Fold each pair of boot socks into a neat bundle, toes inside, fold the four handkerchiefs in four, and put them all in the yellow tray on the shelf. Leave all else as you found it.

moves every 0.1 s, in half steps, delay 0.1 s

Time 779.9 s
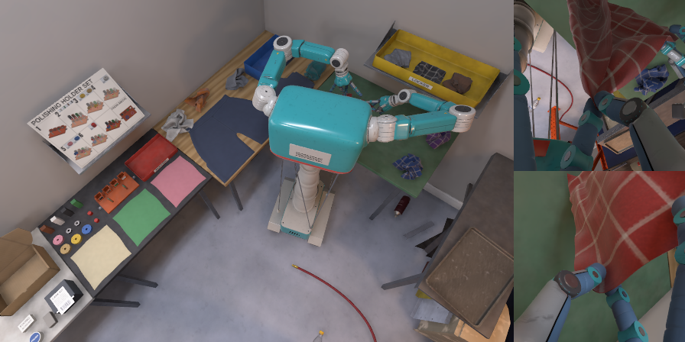C563 R643832511447578533524476594000t500498624i575500622m500510627r425500622e699759433 L596793507529594484555497583000t500503624i583500619m500495627r417500619e518753550

R531472486494488479500 L504516476496502493500
R531474486495488478500 L504516476496502493500
R529474486495488478500 L506516477496502491500
R529472486495488478500 L508516476496502491500
R529472486495488478500 L508518476496500491500
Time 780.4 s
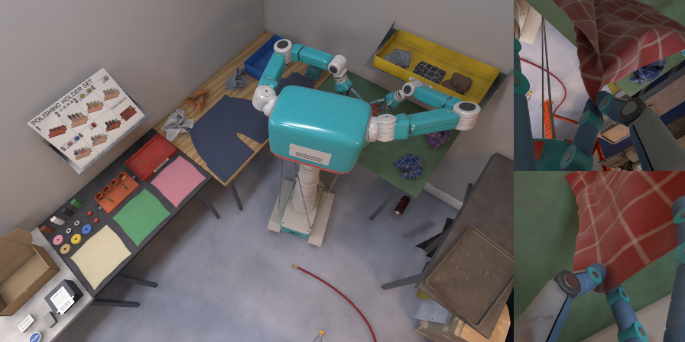C563 R653824507463590524508478597000t500498624i575500622m500510627r425500622e698752431 L598798500537590479556497583000t500503624i583500619m500495627r417500619e518758550

R529472483495490478500 L511518477496500491500
R528472484494490479500 L511520477496502491500e504516498
R526472485494488479500 L511520477496502491500e505516497
R526472485494488479500e497482495 L512522476496502493500e506524495
R525472483495490478500e497480495 L512522476496500493500
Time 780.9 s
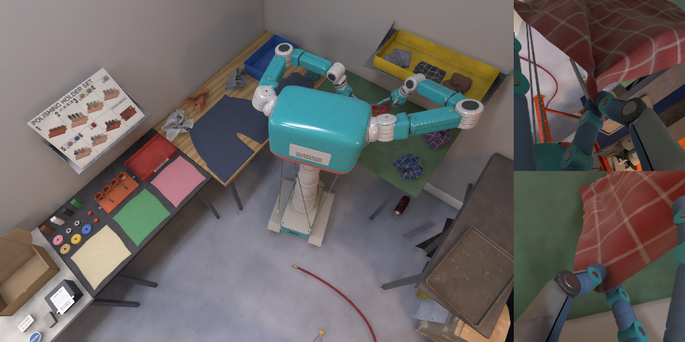C563 R661818503480597516493483598000t500498624i575500622m500510627r425500622e698748429 L601804494544586474557496582000t500503624i583500619m500495627r417500619e519764549

R523474484496490479500 L513520478496500491500
R517480485495490482500 L512518480496502493500
R513480491497492486500 L511514486497502495500
R510486493497496490500 L508508489498500496500
R506490495497498495500 L504504494
